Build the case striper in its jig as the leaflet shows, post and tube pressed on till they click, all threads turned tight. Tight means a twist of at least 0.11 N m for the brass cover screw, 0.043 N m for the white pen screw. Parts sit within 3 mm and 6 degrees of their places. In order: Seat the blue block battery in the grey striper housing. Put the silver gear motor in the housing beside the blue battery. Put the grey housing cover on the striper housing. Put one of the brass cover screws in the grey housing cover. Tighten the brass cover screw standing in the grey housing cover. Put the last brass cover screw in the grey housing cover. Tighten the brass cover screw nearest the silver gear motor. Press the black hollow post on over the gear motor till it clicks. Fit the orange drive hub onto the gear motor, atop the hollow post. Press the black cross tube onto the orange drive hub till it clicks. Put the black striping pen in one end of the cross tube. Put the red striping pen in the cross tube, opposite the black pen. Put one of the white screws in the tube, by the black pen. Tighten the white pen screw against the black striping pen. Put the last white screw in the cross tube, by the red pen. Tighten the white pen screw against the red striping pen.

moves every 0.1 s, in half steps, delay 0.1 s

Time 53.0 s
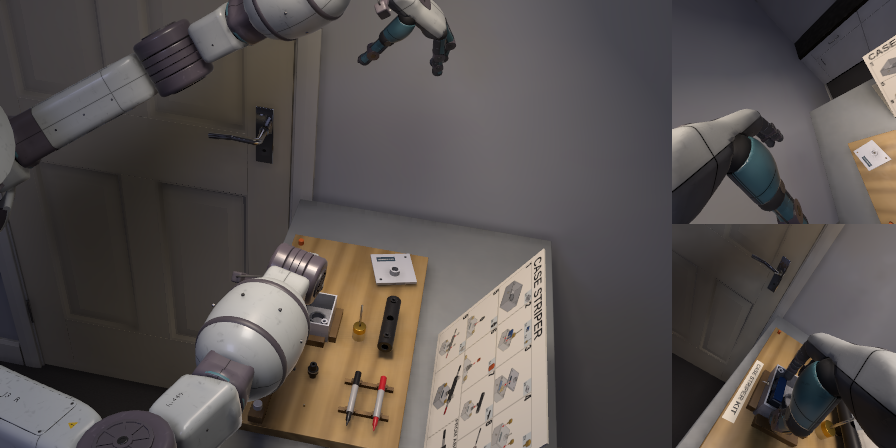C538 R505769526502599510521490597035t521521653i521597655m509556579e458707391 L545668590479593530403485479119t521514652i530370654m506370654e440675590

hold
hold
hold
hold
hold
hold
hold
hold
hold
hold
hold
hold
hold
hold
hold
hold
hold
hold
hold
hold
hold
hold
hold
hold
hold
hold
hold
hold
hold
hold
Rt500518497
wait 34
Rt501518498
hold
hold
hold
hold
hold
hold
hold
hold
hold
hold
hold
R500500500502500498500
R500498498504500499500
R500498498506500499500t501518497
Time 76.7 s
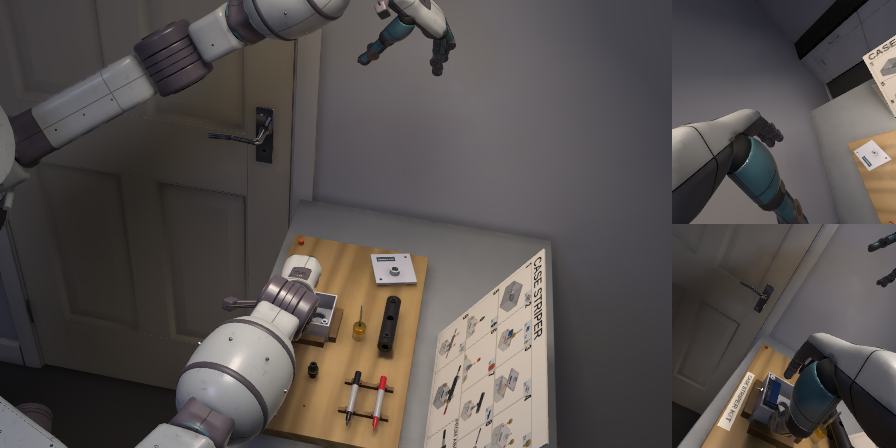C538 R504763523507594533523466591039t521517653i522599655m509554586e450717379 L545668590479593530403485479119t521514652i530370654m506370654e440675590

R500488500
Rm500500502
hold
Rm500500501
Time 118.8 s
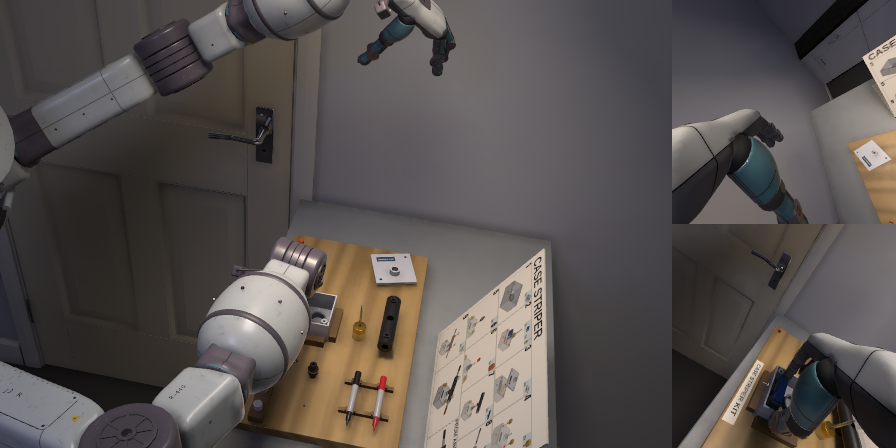C538 R504769527502600506522493597037t521518653i521598655m509554583e459706393 L545668590479593530403485479119t521514652i530370654m506370654e440675590

R500502500502498500500m500501497
Rm500501498
Rm500502498
R500500500500500500500
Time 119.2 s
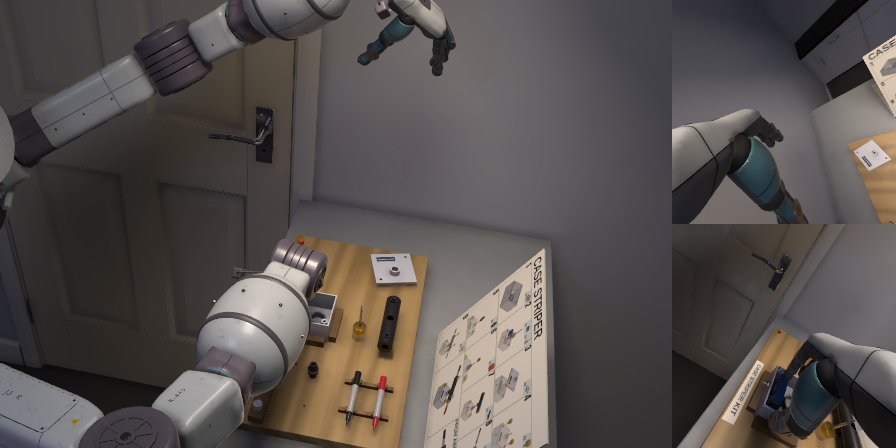C538 R504769527502600508521492597037t521518653i522597655m509555580e458707393 L545668590479593530403485479119t521514652i530370654m506370654e440675590

hold
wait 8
Rt500514498
hold
hold
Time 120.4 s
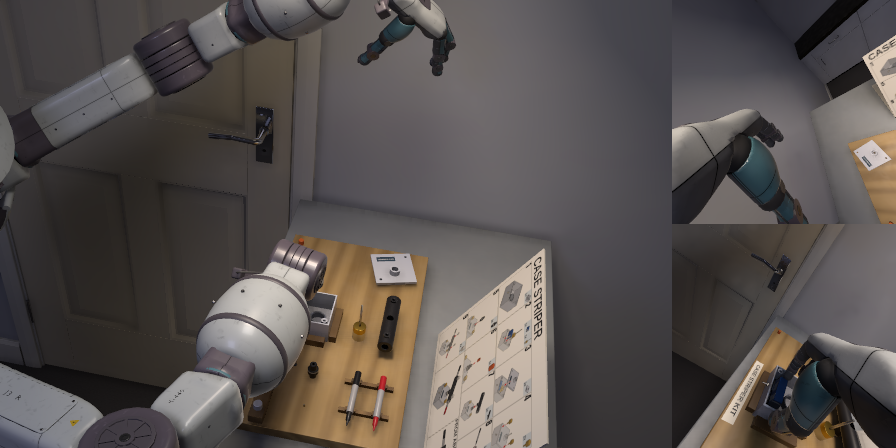C538 R504768527502600508521492597037t522519653i521597655m509556579e458707392 L545668590479593530403485479119t521514652i530370654m506370654e440675590

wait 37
Ri502487498
hold
hold
Ri502488499
hold
hold
hold
hold
hold
hold
hold
hold
hold
hold
hold
hold
hold
hold
hold
hold
hold
hold
hold
Rt500513499
hold
hold
hold
hold
hold
hold
hold
hold
hold
hold
hold
hold
hold
hold
hold
hold
hold
hold
Rt499514498
hold
hold
hold
hold
hold
hold
hold
R500504502502498500500
R500504502506498499500
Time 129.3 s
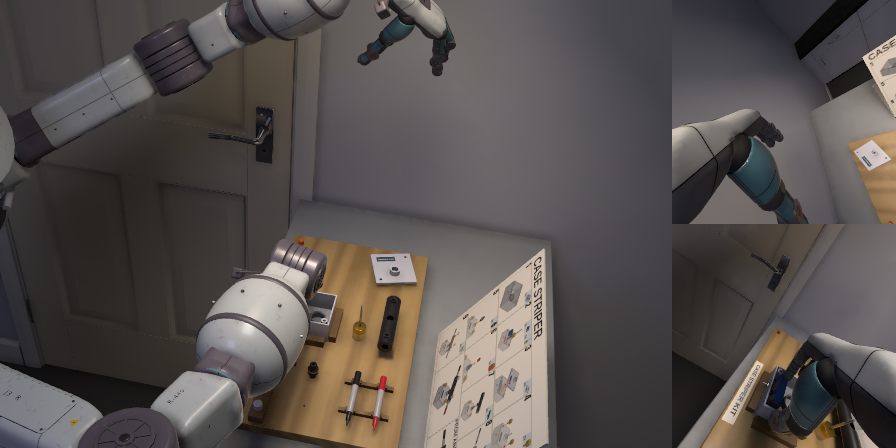C538 R504768527502600508521491597036t521519653i522596654m509556579e458707392 L545668590479593530403485479119t521514652i530370654m506370654e440675590

R500502500508498499500t500514498
R498502498511500498500t500514498
R498500500511500498500t500515498
R498498498513500498500
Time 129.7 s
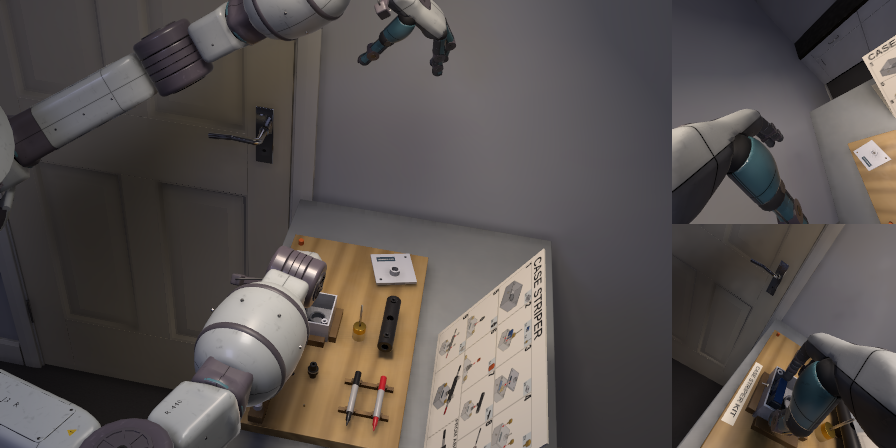C538 R504768527503599514521486597036t521519653i522595654m509556579e457710390 L545668590479593530403485479119t521514652i530370654m506370654e440675590

R500498498513500498500i501491499
R500500498513500498500t502512499
R500498500511498496500i500494499
R500498500513500496500
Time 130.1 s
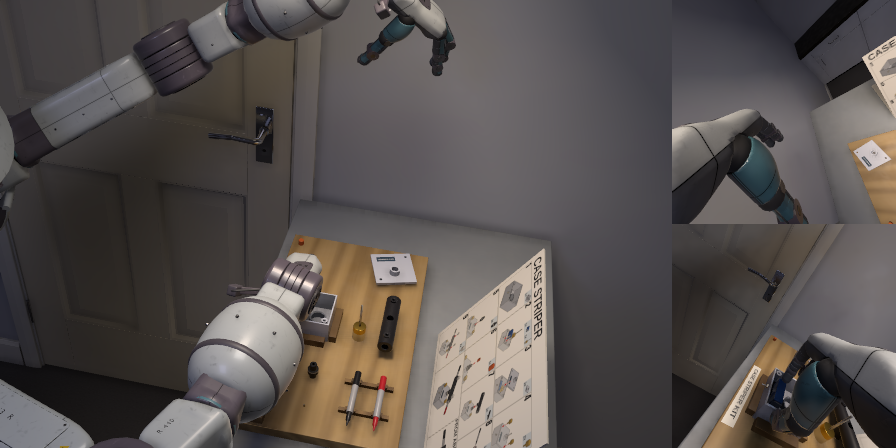C538 R504768526504597522521478595031t520521653i523589654m509556578e455714385 L545668590479593530403485479119t521514652i530370654m506370654e440675590

R500500500513500498500t502517498i501492499
R500498500513500498500i501493499
R500500500513500498500t501517497
R500500502515500497500
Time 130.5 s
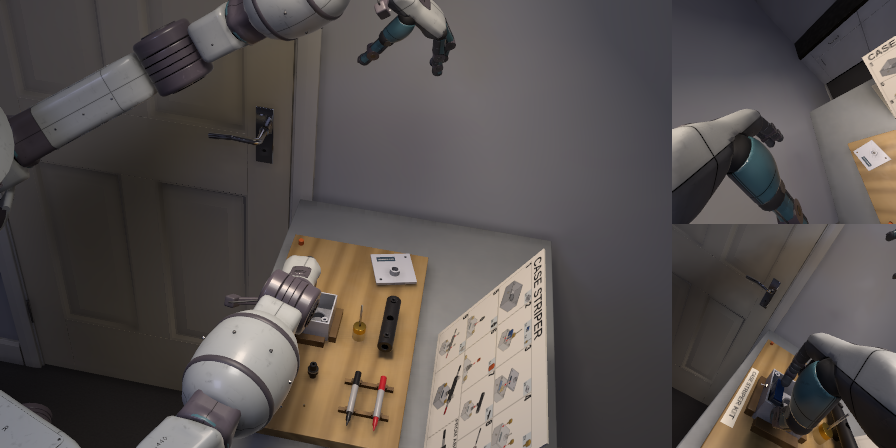C538 R504767525506595529520470593022t521525653i524579653m509556578e453717382 L545668590479593530403485479119t521514652i530370654m506370654e440675590

R499500504515500497500t501513498e490518486
R501500504513500498500
R501502504511500498500
R501504504511500498500t501506499i499505501m500500501
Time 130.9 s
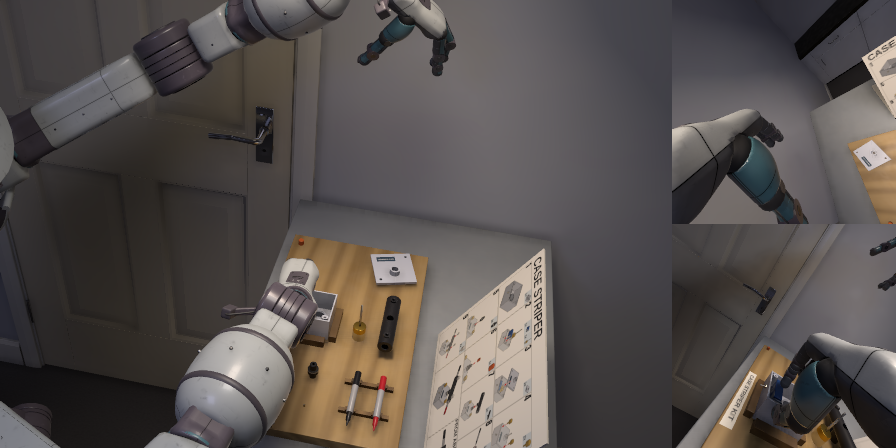C538 R504766524508593537520462590018t521529652i524578652m509556578e450720378 L545668589479593530403485479119t521514652i530370654m506370654e440675590

R501504504511500498500t501503500i499508502m500499503
R499504504t501503500m500499505
Rm500499505
hold
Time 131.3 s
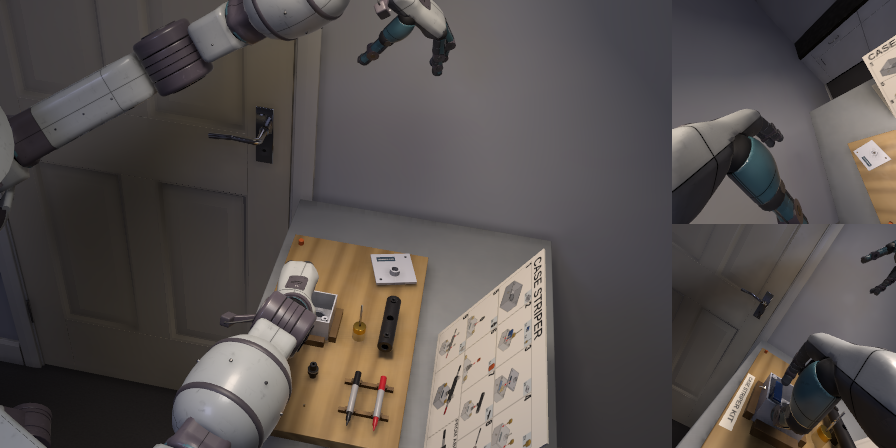C538 R504766524509590542520457588023t521526653i523585654m509555582e449724376 L545668590479593530403485479119t521514652i530370654m506370654e440675590

Rm500500502
hold
Rm500500501
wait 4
R501502504502500500500
hold
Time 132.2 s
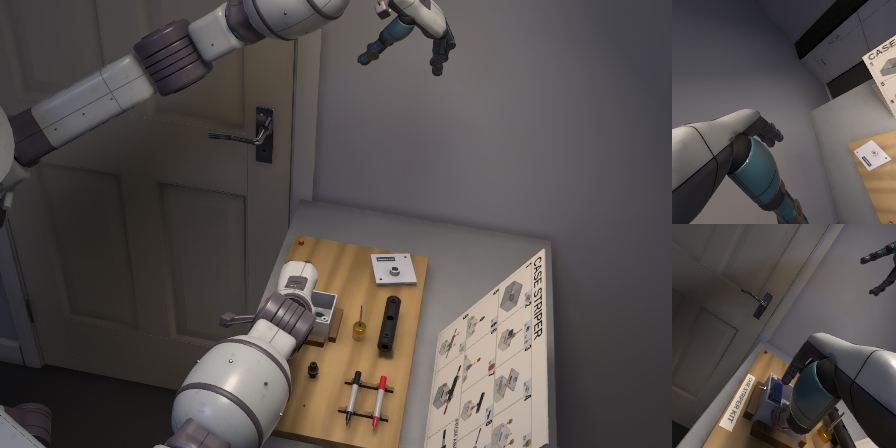C538 R504766524509590542519457588024t521526653i523586654m509555585e449724376 L545668590479593530403485479119t521514652i530370654m506370654e440675590

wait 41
R499502504t501504500i500501500m500500501
R500500502498500500500t501497500i499508500m500500503
Rt501491500i499514500m500501504
Rt501490500i499514500m500500506
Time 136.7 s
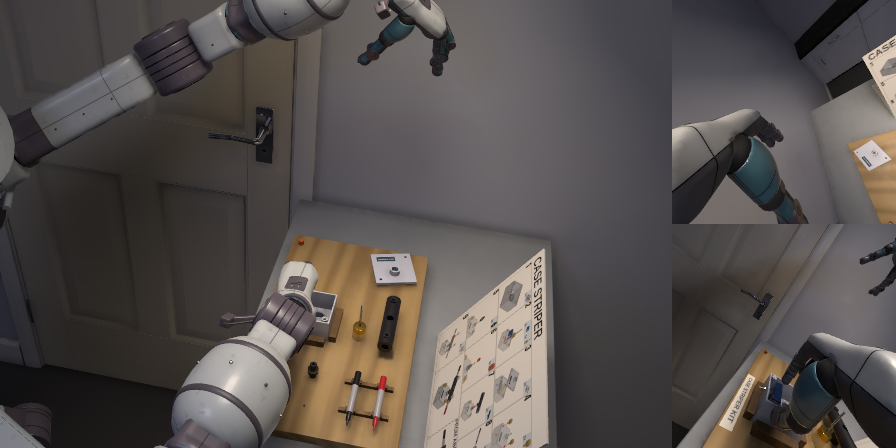C538 R504766524509590542520457588026t521525653i523588654m509555587e449724376 L545668590479593530403485479119t521514652i530370654m506370654e440675590

Rt500491500i499508500
Rt500496500
R500500498
hold
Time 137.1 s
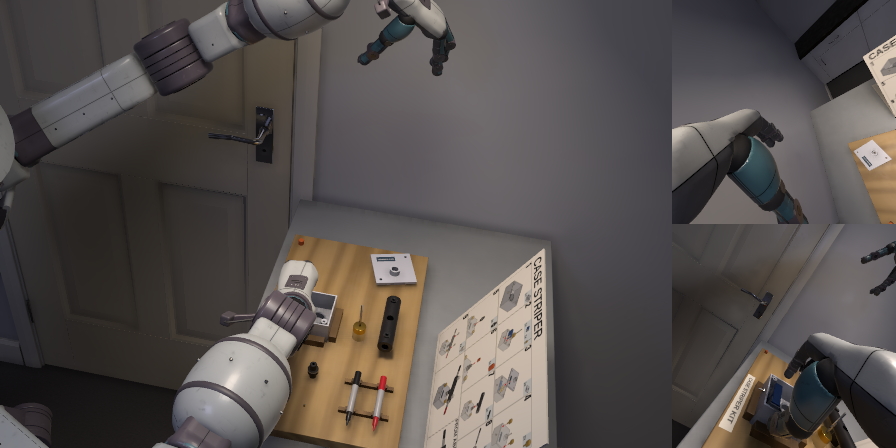C538 R504766524509591542519458588044t522514653i521601654m509554592e449723376 L545668590479593530403485479119t521514652i530370654m506370654e440675590

R502500502494500501500
R503500509481498503500
R504498513471498505500e529450542
R505500515466498506500e533442553
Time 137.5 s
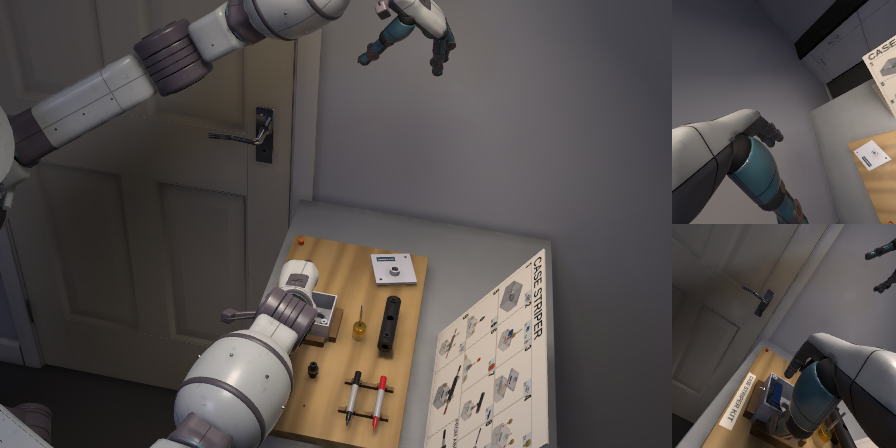C538 R504766524508593537519462591044t522514653i521601654m509555593e450721378 L545668590479593530403485479119t521514652i530370654m506370654e440675590

R506504513466498506500e532444557
R506506511468500506500e529450554
R503506507475500506500e522460547
R502502502486500501500
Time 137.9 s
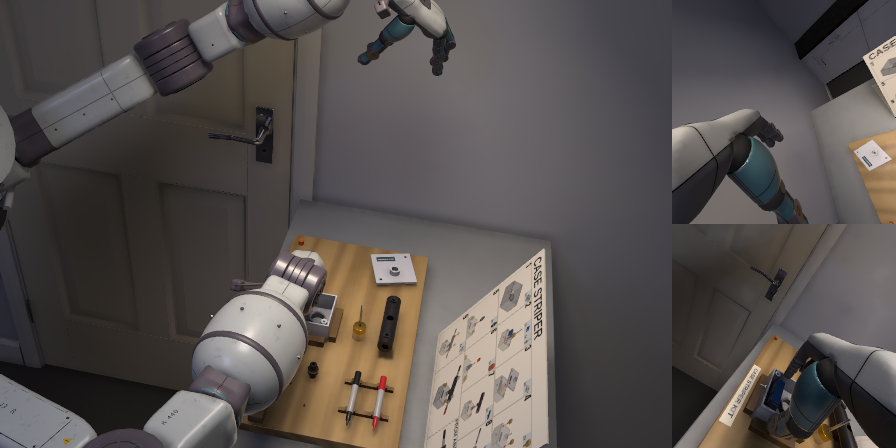C538 R505767526503599515519485597044t522514653i521601654m509555593e457711389 L545668590479593530403485479119t521514652i530370654m506370654e440675590

hold
hold
hold
R500504502
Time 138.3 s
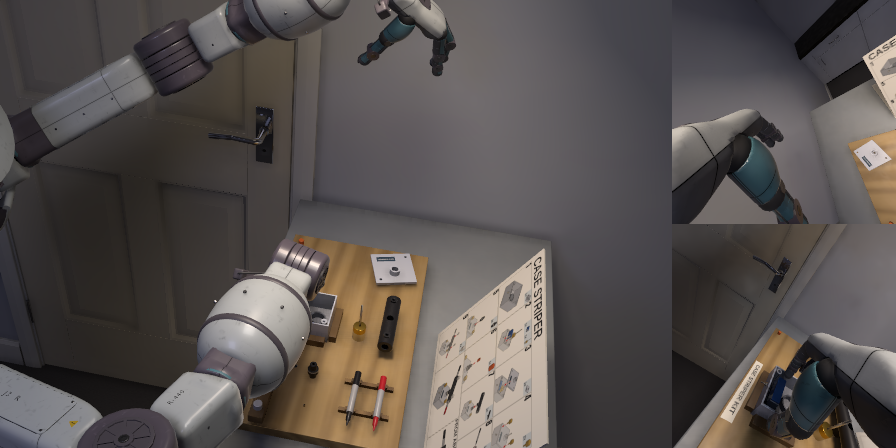C538 R505768526502600509519491598044t522514653i521601654m509555593e458707392 L545668590479593530403485479119t521514652i530370654m506370654e440675590

R498506502
R498508502500500502500
R498508500
R500508500
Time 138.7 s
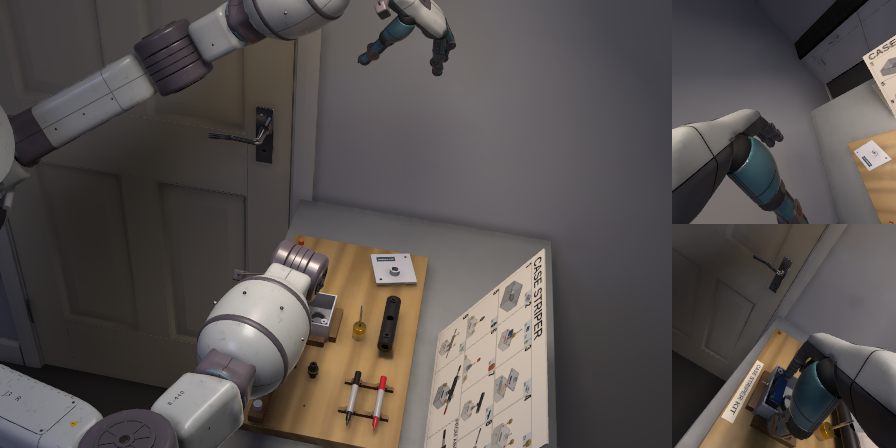C538 R505768526502600509520491598044t522514653i521601654m509555593e458708392 L545668590479593530403485479119t521514652i530370654m506370654e440675590

R500506498
hold
R498502498
R498502498
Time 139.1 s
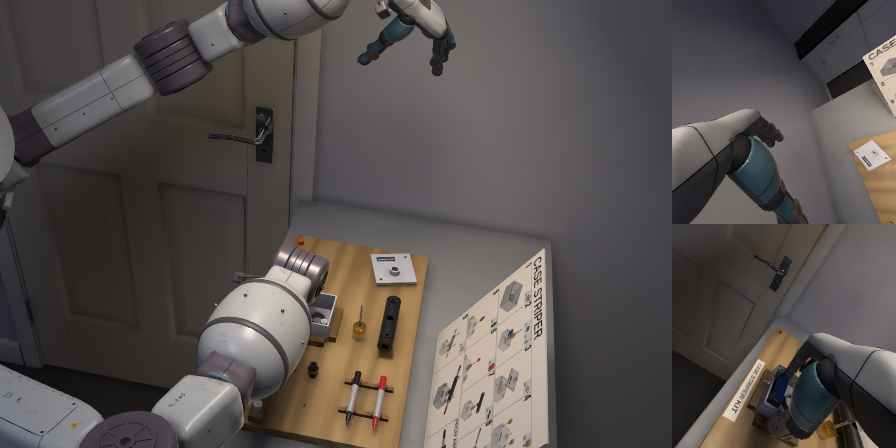C538 R504770526501600509520491598044t522514653i521602654m509555593e458708392 L545668590479593530403485479119t521514652i530370654m506370654e440675590

hold
R500502498
R500502498500500500500
Ri501498501
hold
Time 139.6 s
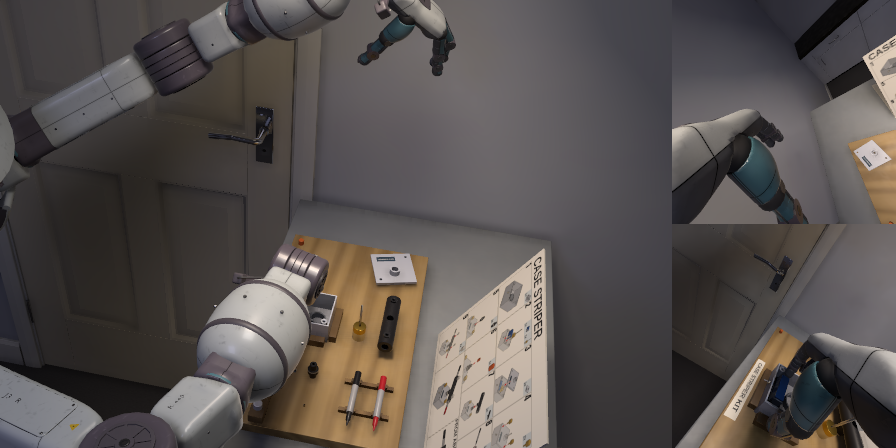C538 R504770526501600509520491598044t522514653i521603654m509555593e458709391 L545668590479593530403485479119t521514652i530370654m506370654e440675590

hold
Ri501497500
R498502498500500500500
hold
R499502496i500496500
R499500496
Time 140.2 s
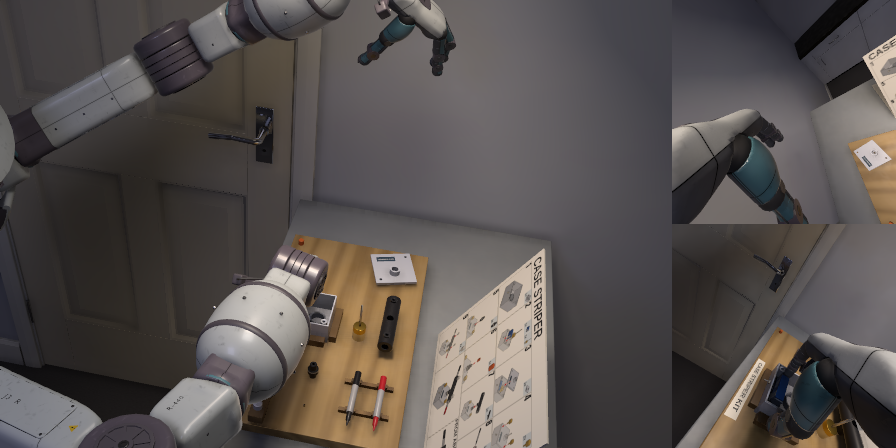C538 R504770526501600510520490598045t522514653i522603655m509555593e458709391 L545668590479593530403485479119t521514652i530370654m506370654e440675590

R498498498i500496499
R500496498i500495499
R501494496
R499494496i501494500
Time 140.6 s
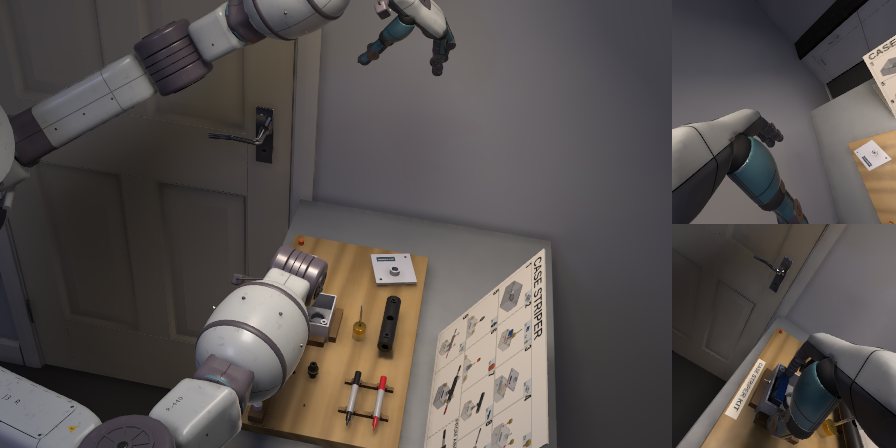C538 R504769525501600509520491598045t522514653i521603654m509555593e458709391 L545668590479593530403485479119t521514652i530370654m506370654e440675590

R499494496
R499494496
R499494494
R499494494
